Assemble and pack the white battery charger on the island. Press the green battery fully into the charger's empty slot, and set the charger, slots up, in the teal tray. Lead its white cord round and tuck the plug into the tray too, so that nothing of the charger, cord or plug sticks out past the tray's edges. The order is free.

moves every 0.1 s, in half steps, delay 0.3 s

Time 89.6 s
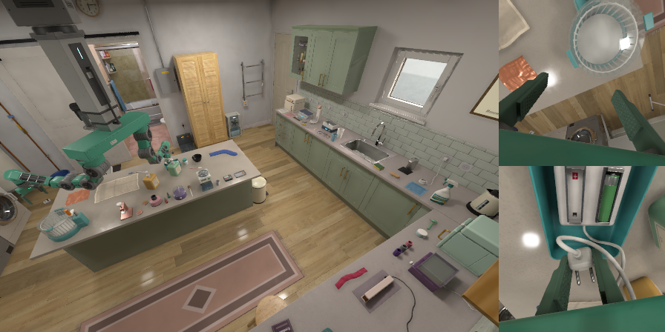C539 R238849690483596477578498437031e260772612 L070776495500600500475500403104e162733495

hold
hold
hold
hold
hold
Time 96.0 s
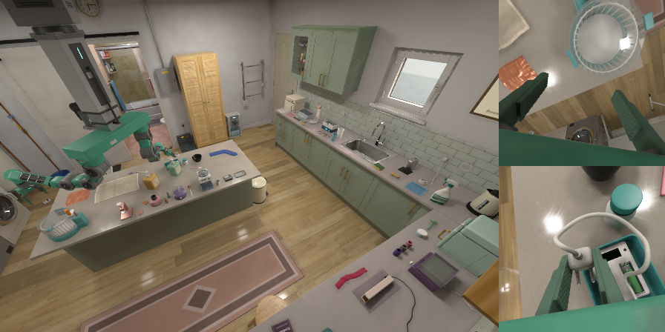C539 R262843715553581526548497412031e258768615 L070776495500600500475500403104e162733495

R434520442460488557500
R421518454458490567500
R415512466458494571500
R421506474462496569500
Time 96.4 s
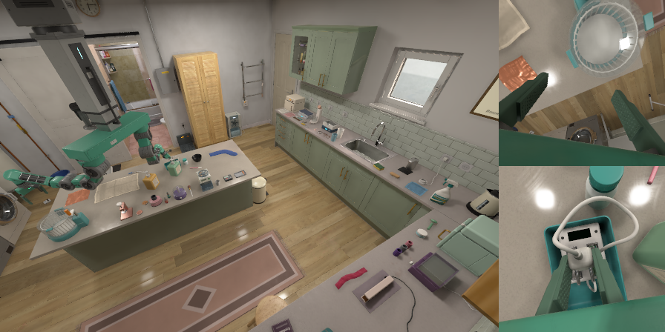C539 R256847699536592516562489422031e262766602 L070776495500600500475500403104e162733495

R438502481469500556500
R456498488477500540500
R475498494487500522500
hold
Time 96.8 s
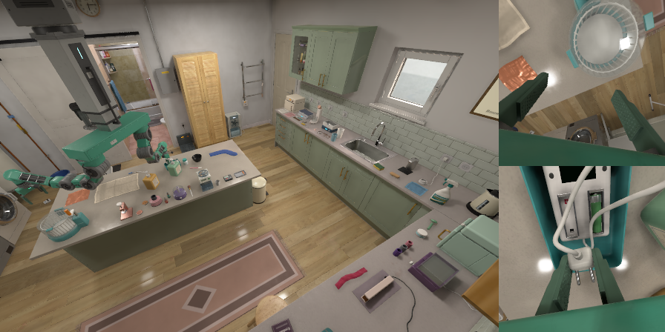C539 R240850691490599487569498427031e260765608 L070776495500600500475500403104e162733495

hold
hold
R500500500
R501504502503500498500
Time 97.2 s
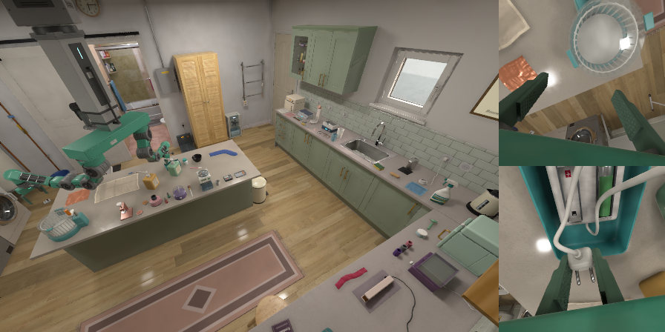C539 R237849690480596481569500427031e260765611 L070776495500600500475500403104e162733495

R504510502505496494500
R504520502508492491500
R505530504510490490500
R507538502508492491500
R504540502505496494500
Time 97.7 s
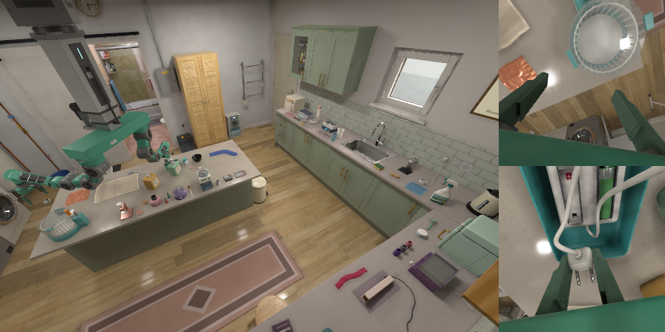C539 R237851690483597483570500429031e260766610 L070776495500600500475500403104e162733495

R501534502
R500526503
R500518500500500500510
hold
